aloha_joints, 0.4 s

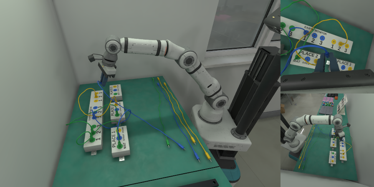R joints -14 36 46 -6 77 -25, 749 154 1001, 37 0 -93, 59 -77 24, 12. Torso joints 247. Base. Camera 471 822 1424, 9 -81 -59, -99 -10 -1
[-0.250, 0.624, 0.808, -0.099, 1.344, -0.438, 0.11, 0.247, 0.000, 0.000, 0.000]

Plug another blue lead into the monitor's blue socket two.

[-0.297, 0.652, 0.918, -0.052, 1.032, -0.190, 0.00, 0.247, 0.000, 0.000, 0.000]
